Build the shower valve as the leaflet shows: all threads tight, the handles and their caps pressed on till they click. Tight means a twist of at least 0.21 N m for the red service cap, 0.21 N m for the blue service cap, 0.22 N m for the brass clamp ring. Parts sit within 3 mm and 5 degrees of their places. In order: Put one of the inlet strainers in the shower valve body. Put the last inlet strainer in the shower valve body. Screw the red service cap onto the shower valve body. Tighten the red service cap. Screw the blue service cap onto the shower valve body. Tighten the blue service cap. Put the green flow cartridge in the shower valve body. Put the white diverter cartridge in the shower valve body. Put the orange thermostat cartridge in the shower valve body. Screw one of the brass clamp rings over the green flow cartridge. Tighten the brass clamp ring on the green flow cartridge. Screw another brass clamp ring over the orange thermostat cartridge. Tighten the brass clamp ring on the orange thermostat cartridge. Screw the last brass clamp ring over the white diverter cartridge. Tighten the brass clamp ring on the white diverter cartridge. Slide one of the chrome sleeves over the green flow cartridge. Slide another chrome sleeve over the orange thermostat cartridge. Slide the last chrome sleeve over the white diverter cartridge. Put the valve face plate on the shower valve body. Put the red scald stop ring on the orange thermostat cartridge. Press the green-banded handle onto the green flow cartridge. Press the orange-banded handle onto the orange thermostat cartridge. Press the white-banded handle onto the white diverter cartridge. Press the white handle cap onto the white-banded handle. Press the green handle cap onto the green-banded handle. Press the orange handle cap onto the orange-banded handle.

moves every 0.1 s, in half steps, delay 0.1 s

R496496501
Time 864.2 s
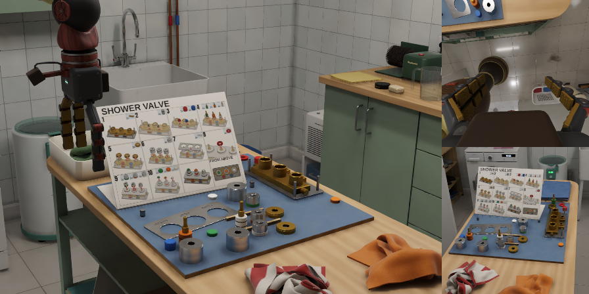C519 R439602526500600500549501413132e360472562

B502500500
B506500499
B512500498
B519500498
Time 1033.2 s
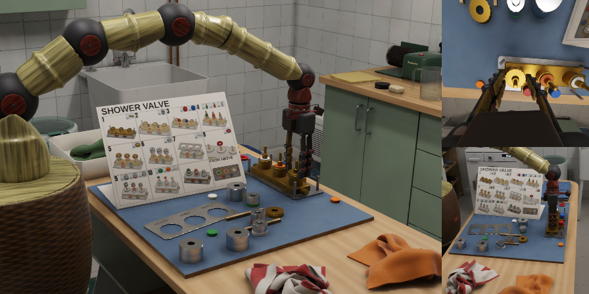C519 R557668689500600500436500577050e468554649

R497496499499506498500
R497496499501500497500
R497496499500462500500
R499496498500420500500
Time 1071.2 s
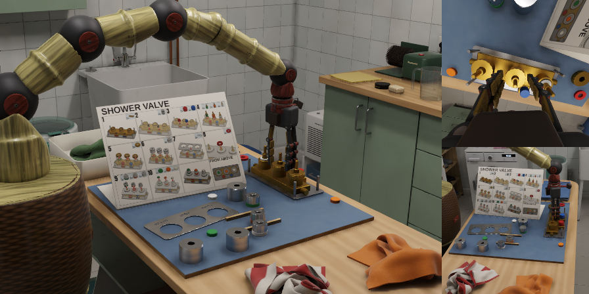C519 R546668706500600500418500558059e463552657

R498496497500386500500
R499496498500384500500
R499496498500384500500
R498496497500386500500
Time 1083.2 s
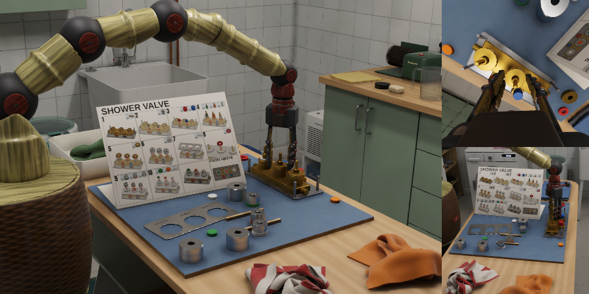C519 R546668706500600500406500535053e463553658

hold
R497486495
R497468495502498499500
R494446502502478499509
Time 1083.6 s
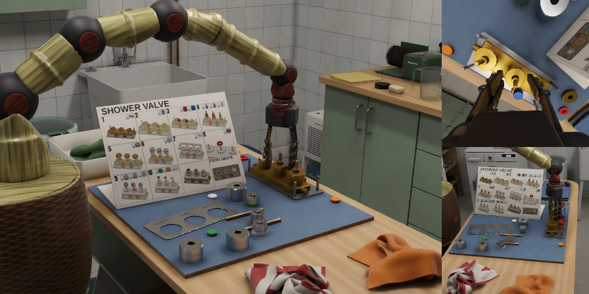C519 R546668706500600500407500536059e463552657

R485426513500448500500
R474424533497424499500
R468434559499412498500
R462454579498408501500
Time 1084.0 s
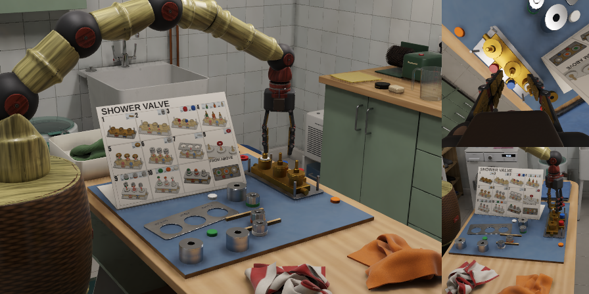C519 R543655710501600500400501504059e459545658

R458472587498408501500
R450488586498408501500
R441496580500408500500
R433504572501408502500
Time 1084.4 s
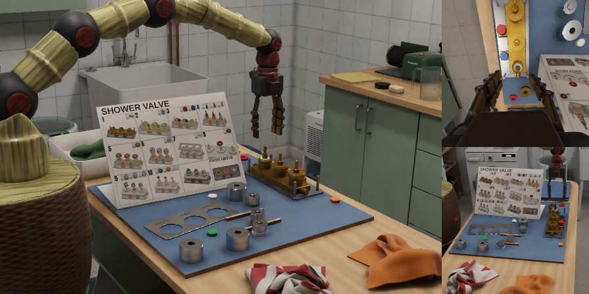C519 R535649728500600499420500440068e454545666

R427514563501408502500
R426534551500408500500
R430554539500408500500
R443570527500412500500
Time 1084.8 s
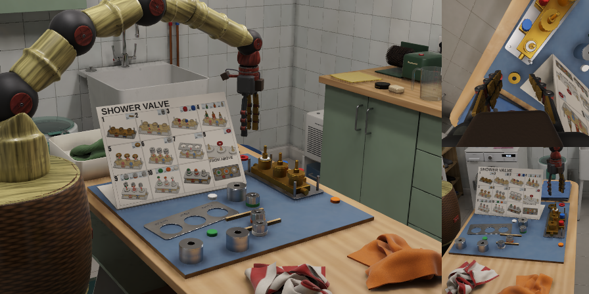C519 R520653742500600500475500403068e447545674

R461578514501416502500
R479570505501432502500
R491556497501454502500
R498530497502476499500
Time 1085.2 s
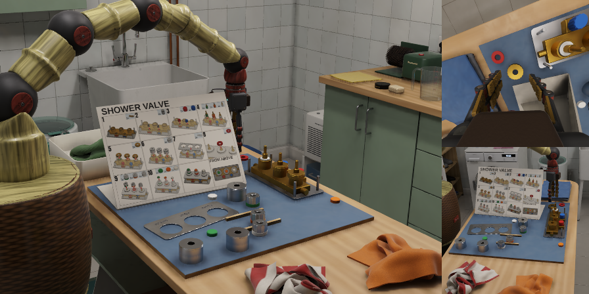C519 R511669746500600499533499406068e445550678

R498510497
R496498498502498499500
R498494497
hold
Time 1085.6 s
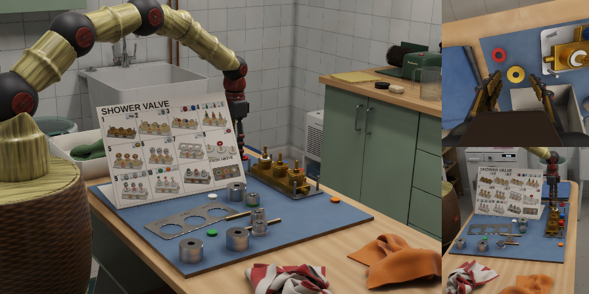C519 R511673746500600500544500410068e446552679

R501504497
R499516496
R499524496
R501526497
